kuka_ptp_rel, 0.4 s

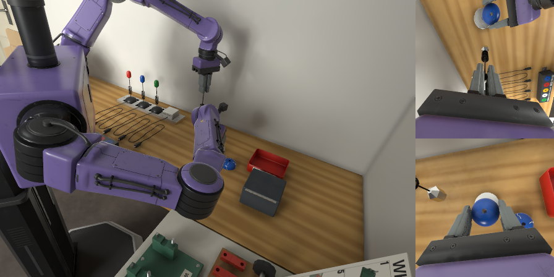R joints 77 30 91 101 40 61 19, 560 31 79, 46 45 -77, 70 -72 0, 55. L joints 150 7 24 88 3 -79 153, 531 139 245, 0 0 -100, -97 -26 0, 10. Torso joints 667. Base. Camera 194 -675 627, 35 74 -57, 93 -35 11

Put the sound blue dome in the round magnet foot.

R: PTP_REL {A1 -0.17, A2 -3.11, A3 -0.05, A4 -4.46, A5 0.94, A6 -1.01, A7 -1.06}
R: GRIP(45.7)
L: PTP_REL {A1 0.05, A2 -0.04, A3 0.03, A4 0.03, A5 0.01, A6 0.00, A7 0.05}
L: GRIP(0.0)
